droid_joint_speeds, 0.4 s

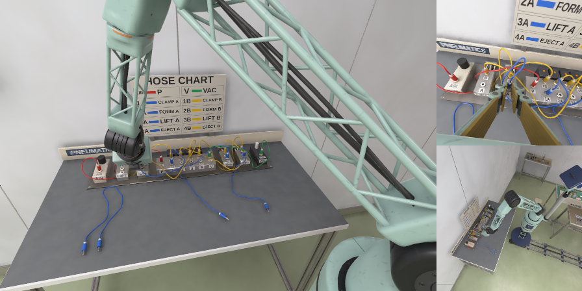R joints 45 51 112 67 -31 -25, 531 -720 91, -2 -65 -76, -100 2 1, 12. Torso joints 238. Base. Camera 434 107 721, -23 -80 -56, -97 25 5

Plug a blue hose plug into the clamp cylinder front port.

[0.00, 0.05, -0.01, -0.07, -0.02, 0.08, 1.00, 0.000, 0.000, 0.000, 0.000]
